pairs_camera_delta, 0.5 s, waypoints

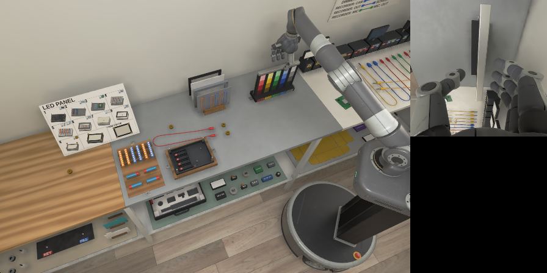R 430 -416 1551, -1 52 85, -36 -80 48, 60, tips 0 -42 176, 30 41 179, 0 41 178, -30 41 178. Base. Camera 1334, 0 -54 -84

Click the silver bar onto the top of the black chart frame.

position x=+25 y=+24 z=-84 rotation rx=-0.2 ry=+0.2 rz=-0.1 grip=+1 thumb thumb_x=+0 thumb_y=+0 thumb_z=+0 index index_x=+0 index_y=+0 index_z=+0 middle middle_x=+0 middle_y=+0 middle_z=+0 ring ring_x=+0 ring_y=+0 ring_z=+0 | base forward=+0 left=+0 turn_left=-0.1
